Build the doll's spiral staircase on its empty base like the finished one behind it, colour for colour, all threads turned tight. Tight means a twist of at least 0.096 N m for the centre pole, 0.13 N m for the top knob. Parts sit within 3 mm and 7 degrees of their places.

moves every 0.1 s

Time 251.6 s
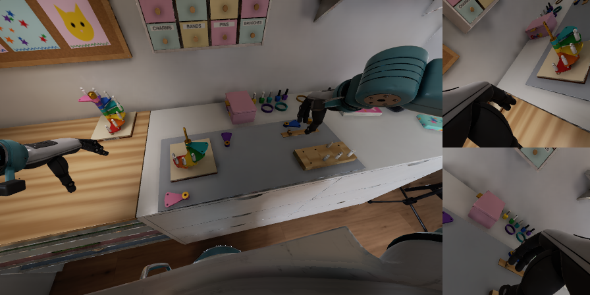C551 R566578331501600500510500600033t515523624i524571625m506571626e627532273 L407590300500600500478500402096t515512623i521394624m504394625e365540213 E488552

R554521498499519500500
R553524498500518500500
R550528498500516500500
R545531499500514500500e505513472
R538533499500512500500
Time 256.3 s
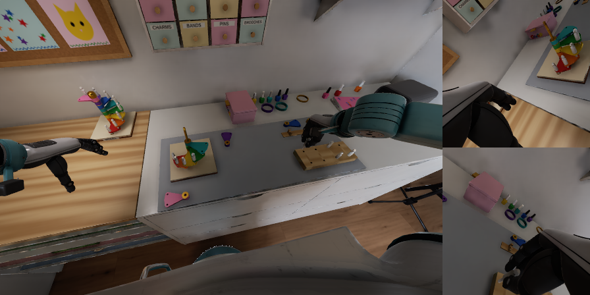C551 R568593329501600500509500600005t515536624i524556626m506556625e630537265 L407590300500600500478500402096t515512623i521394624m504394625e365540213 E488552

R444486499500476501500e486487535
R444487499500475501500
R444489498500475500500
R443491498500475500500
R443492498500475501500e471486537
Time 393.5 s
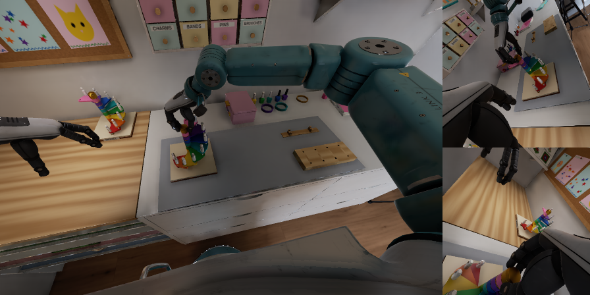C551 R469585335500600500405500531022t515526624i524563625m507563626e563532317 L407575300500600500432500426096t515512623i521394624m504394625e365540218 E488552

Rt500498500i500495500m500500499
R500500500500501500500t501510498i499496499m500495498
R501500500500503500500t502521494i498493497m499492496
R501500500500508500500t502524492i498491496m499489495
R500500500500517499500t501518495i498492497m499491496
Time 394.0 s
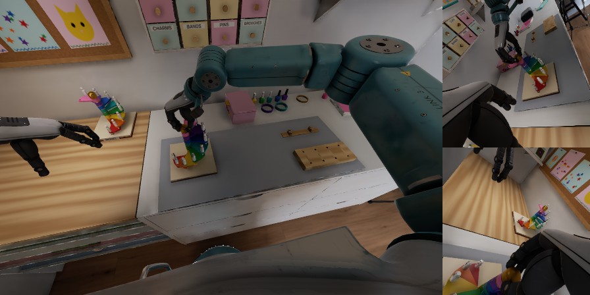C551 R469585335500600500408500540018t516529624i524561625m506562625e563531317 L407575300500600500432500426096t515512623i521394624m504394625e365540218 E488552

R500500500500526499500
R500500500500530500500
R500500500500531500500
R500500500500531500500
R500500500500532500500e480494499
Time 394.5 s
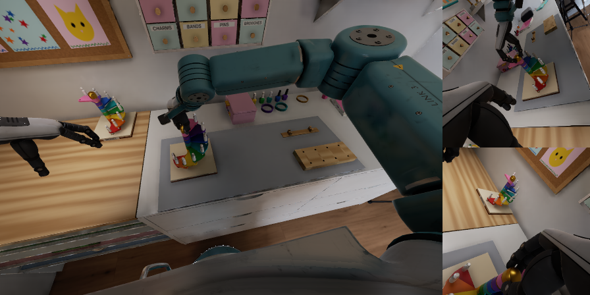C551 R469585335500600500442500582018t514529624i524561625m506562625e557528316 L407575300500600500432500426096t515512623i521394624m504394625e365540218 E488552

R501500500500532500500
R501500500500531500500
R501500500500531500500t503518495m500490496e473496496
R501500500500529500500t503516495
R500500500500519500500t503517495
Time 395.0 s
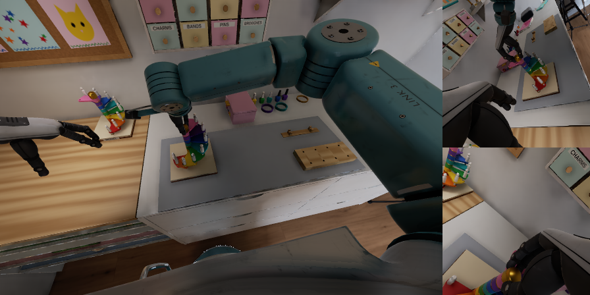C551 R469585335500600500493500600018t514529624i524561625m507563625e544526315 L407575300500600500432500426096t515512623i521394624m504394625e365540218 E488552

Rt503520493i499490496m499488495
R501500499t504523492i498489496m499487494
Rt504524492
R501499499500501499500
R501499499500506499500
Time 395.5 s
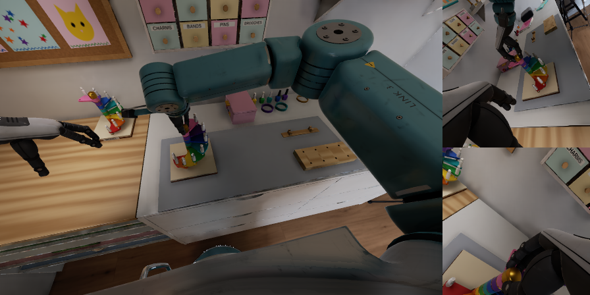C551 R469585335501600500498500600017t514529624i524560625m506563625e542526314 L407575300500600500432500426096t515512623i521394624m504394625e365540218 E488552

R501500500500512500500
R501500500500518500500
R501500499500523500500
R501500499500526500500
R501500499499526500500
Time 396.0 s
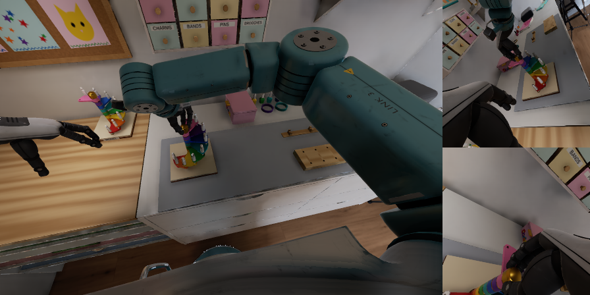C551 R469585335500600500535500594017t513529624i524560625m506563625e534528312 L407575300500600500432500426096t515512623i521394624m504394625e365540218 E488552

R501500499499526500500
R501500499500526500500
R501499499500526500500t506523492m499486494
R501500498500525500500
R501500498500516500500
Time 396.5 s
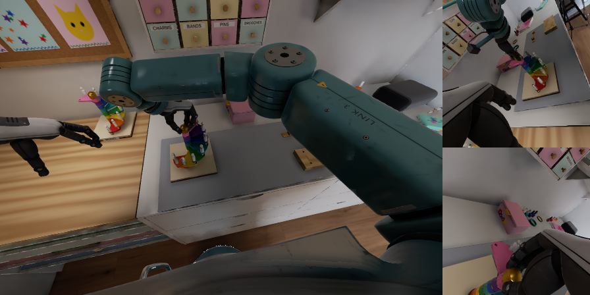C551 R469585335500600500570500572017t513530624i524560625m506563625e523532308 L407575300500600500432500426096t515512623i521394624m504394625e365540218 E488552

hold
R500499498499501500500
hold
hold
Rt505518494i499492497m499489495
R500499498500499500500t502506499i500497499m500496499
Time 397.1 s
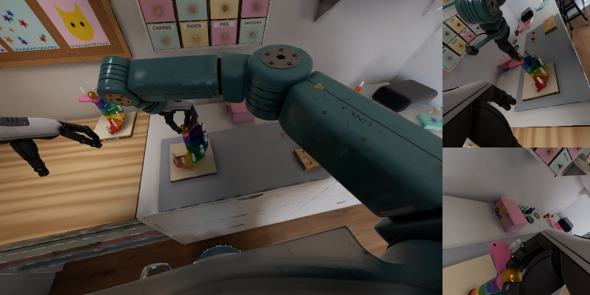C551 R469585335500600500573500568017t513530624i524560625m506563625e522532307 L407575300500600500432500426096t515512623i521394624m504394625e365540218 E488552

Rt500499500i500501500m500501500
R500499499500498500500t500498500i499501500m500501500
R500499499499497500500t500498500i499502500m500501500
R500500499499493500500t500498500i499502500m500502500
R500500500500477501500t500495500i500506500m500505500
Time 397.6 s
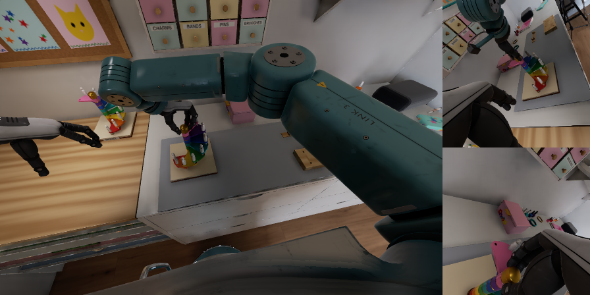C551 R469584335501600499569500572023t513527624i524564625m506566626e523532308 L407575300500600500432500426096t515512623i521394624m504394625e365540218 E488552

R500500500500459501500t501494500i500509499m500507499e535489515
R501500500500450500500t502496500m500505499
R501500500500449500500i500504500
R500500500499450500500
R500500500499450500500e544498508
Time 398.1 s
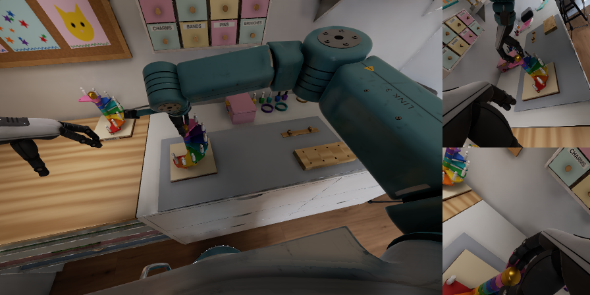C551 R469585335501600500482501598036t515522624i524572625m506572625e544528315 L407576300500600500432500426096t515512623i521394624m504394625e365540218 E488552

R500500500500449500500i500499500
R500500500500449500500
R500500500499450500500e533505501
R500500500499451501500
R500499501499454501500e513506500
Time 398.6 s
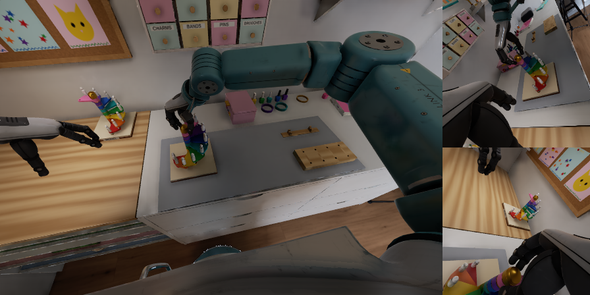C551 R469584335501600500415501552035t515522624i524572625m506572625e562530316 L407575300500600500432500426096t515512623i521394624m504394625e365540218 E488552

R500500502500457501500
R500500502500457500500
R500500501500456500500
R499500499500460500500
R499500499500476501500
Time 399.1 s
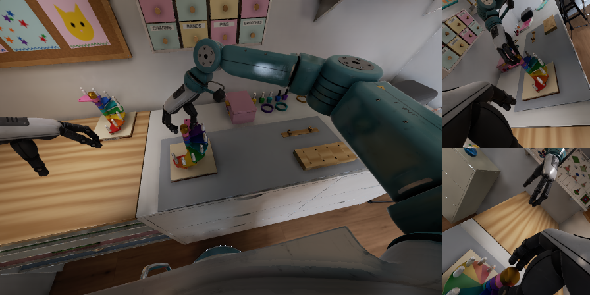C551 R469584335500600500402500478035t515522624i524572625m506572625e557538317 L407575300500600500432500426096t515512623i521394624m504394625e365540218 E488552

hold
hold
Rm500499500
Rt500504500i500496500m500495500
R500501500500501499500
Rt500504500i500496500m500495500
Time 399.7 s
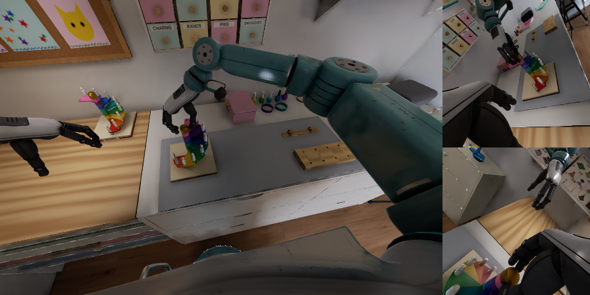C551 R469584335500600500404500471030t515524624i524569625m506569625e556539317 L407575300500600500432500426096t515512623i521394624m504394625e365540218 E488552

R500500500t500503500i500496500m500495500
Rt500503500i500496500m500496500
R500500500500501500500t500498500i500496500m500495500
Rt500498500i500496500m500495500
Ri500496500m500495500
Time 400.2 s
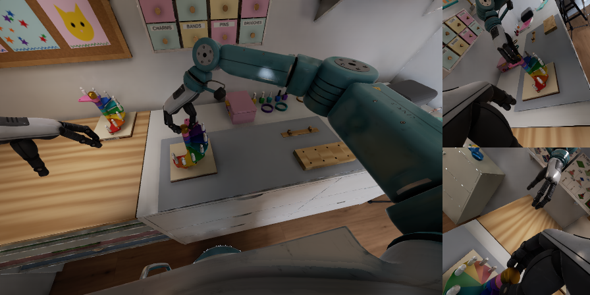C551 R469584335500600500404500473023t515525624i524563625m506562625e556539317 L407575300500600500432500426096t515512623i521394624m504394625e365540218 E488552

R500500500500501500500i500496500m500501500
R500500500500504500500i500495500
R501500501500508500500t501509498i499497499m500495498
R501500500500517500500t502517496i498493497m500490496
R500500501501526500500m500491497
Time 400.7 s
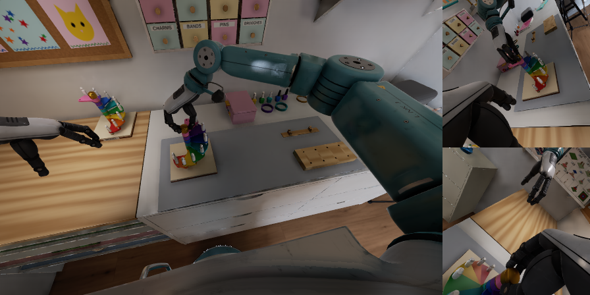C551 R469584335501600500401501486020t514526624i524560625m507561625e559538317 L407575300500600500432500426096t515512623i521394624m504394625e365540218 E488552

R500500501501531500500t502517496i499492497m499491496
R501500501500532500500t504519495m499489496
R501499501500532500500t506521494i498492497m499487495
R501499502500532500500t507523493i498491497m499485494
R501500501500533500500m498485493
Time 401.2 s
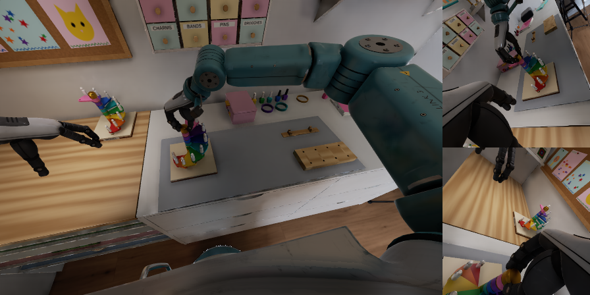C551 R468584335501600500409500541017t511528624i524558624m507562626e563530316 L407575300500600500432500426096t515512623i521394624m504394625e365540218 E488552

R501500501500533500500t508523493
R501500501500533500500t510523493i498492497m498484493e486489499
R502500501500533500500
R501499501500533499500
R501499501500531499500t512522493
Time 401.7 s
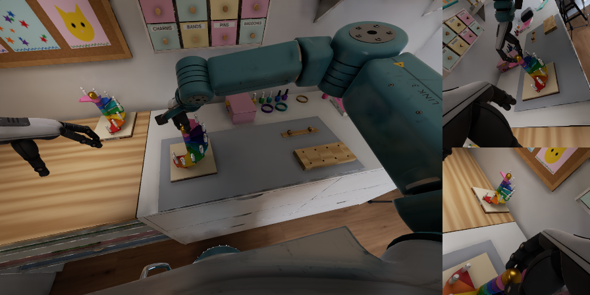C551 R468585335500600500447500585016t509529623i524558625m506562626e555527316 L407576300500600500432500426096t515512623i521394624m504394625e365540218 E488552

R501499500500521500500
Rt513522492m500484492
hold
R501499500t514522492
Rt511517495i498493497m499487494
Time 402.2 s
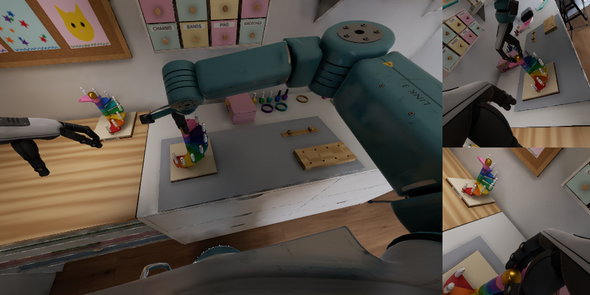C551 R468585335500600500462500593016t510529623i524558625m507562626e551527316 L407576300500600500432500426096t515512623i521394624m504394625e365540218 E488552

R501499500500499499500t504506499i499498499m499495498
R501498500500497499500t499500500i500501500m499500500
R501497500500495500500t500499500i500501500m500501500
R501495500499493500500t500498500i500502500m500502500
R500490500499492500500t500498500i499502500m500502500
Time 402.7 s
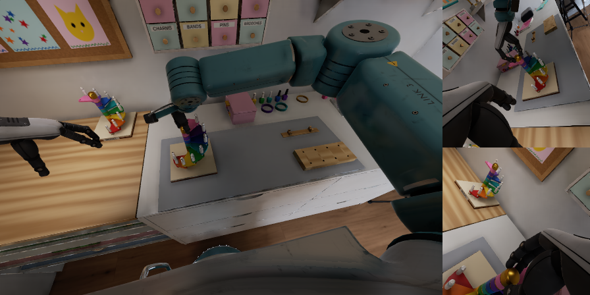C551 R469584335501600500454500589022t509527624i525562625m506565626e553527316 L407576300500600500432500426096t515512623i521394624m504394625e365540218 E488552

R501484500500491500500t501495500i500506500m500506499
R505480499500492500500t503491500i499512500m500510499
R512478499500494500500t504494500e516486498
R526480499500496500500t504497501m500504500e530486497
R541485498500497500500m500501500
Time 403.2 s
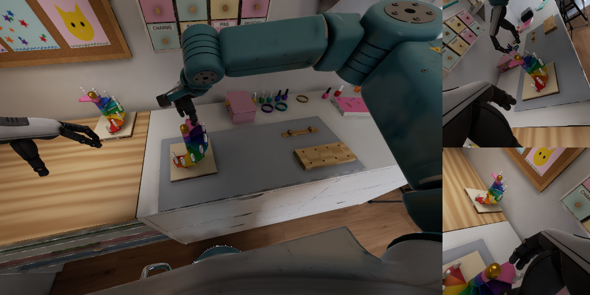C551 R477573335500600501445500583040t513519624i524574625m506574625e562521315 L407575300500600500432500426096t515512623i521394624m504394625e365540218 E488552

R552492498499498500500t502500500
R558498498
R559502498500499500500t501500500e559504483
R559504498500498499500e558504478
R559507497499498499500
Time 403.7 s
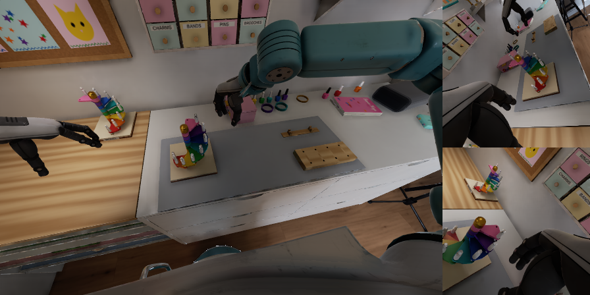C551 R507573334500600501442500581040t515519624i524574625m506574625e592522307 L407575300500600500432500426096t515512623i521394624m504394625e365540218 E488552

R559509497
R558511498500499500500
R557512498500498500500
R555514498
R551516498499499499500
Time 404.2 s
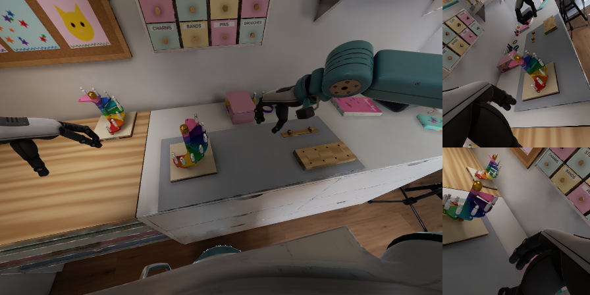C551 R538579333500600500440500580040t515519624i524574625m506574625e618531287 L407575300500600500432500426096t515512623i521394624m504394625e365540218 E488552

R542516499
R534517499
R525518499
R517518499
R509515500
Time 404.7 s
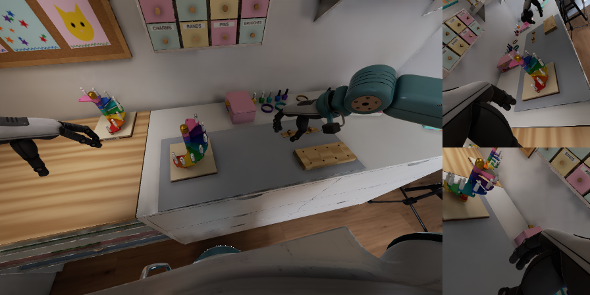C551 R552588332500600500440500580040t515519624i524574625m506574625e627536273 L407575300500600500432500426096t515512623i521394624m504394625e365540218 E488552

R504512500500499500500
R501507501
hold
hold
hold
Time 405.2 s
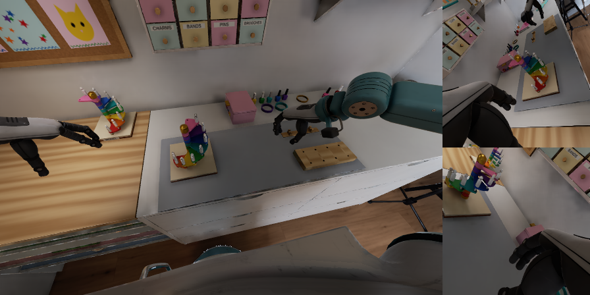C551 R553591332500600500439500579040t515519624i524574625m506574625e627536272 L407575300500600500432500426096t515512623i521394624m504394625e365540218 E488552

hold
hold
hold
hold
hold
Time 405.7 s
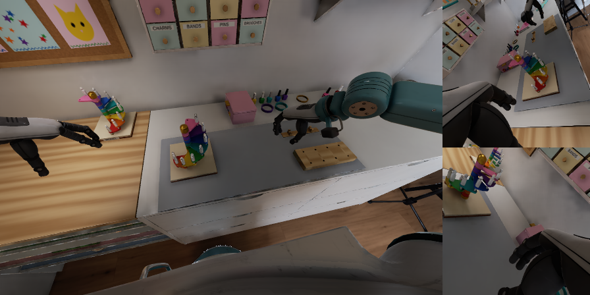C551 R553591332500600500439500579040t515519624i524574625m506574625e627536272 L407575300500600500432500426096t515512623i521394624m504394625e365540218 E488552

done
